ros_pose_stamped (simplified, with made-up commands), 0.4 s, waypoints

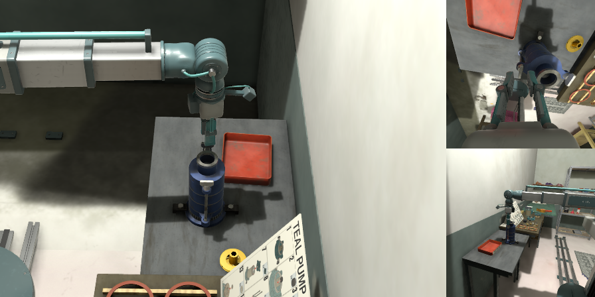R 757 56 182, 0 0 -100, 23 -97 0, 27. Base. Camera 745 -977 1252, 3 68 -73, 100 0 4
pose: {position: {x: 0.7574, y: 0.0559, z: 0.1821}, orientation: {x: -0.993, y: -0.117, z: 0.000, w: 0.001}}
gripper: {position: 0.0265}
base: {forward: 0.0000, left: 0.0000, turn_left: 0.000}

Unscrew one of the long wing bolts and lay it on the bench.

pose: {position: {x: 0.7579, y: 0.0550, z: 0.1570}, orientation: {x: -0.993, y: -0.117, z: 0.001, w: 0.001}}
